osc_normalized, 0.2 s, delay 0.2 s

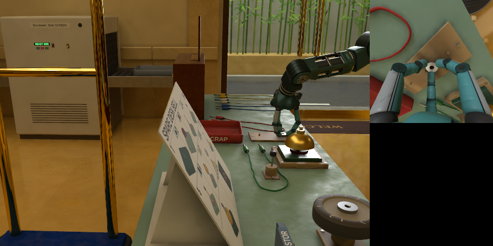R 385 -392 904, 0 0 -100, 62 79 0, 22, tips 0 -18 152, 17 10 152, -17 10 152. Base. Camera 1582 106 1323, -75 -59 -29, -62 78 0

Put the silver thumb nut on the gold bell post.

[0.038, 0.030, 0.170, -0.093, -0.059, 0.246, 0.90, 0.000, 0.000, 0.000, 0.000, 0.000, 0.000, 0.000, 0.000, 0.000, 0.000, 0.000, 0.000]
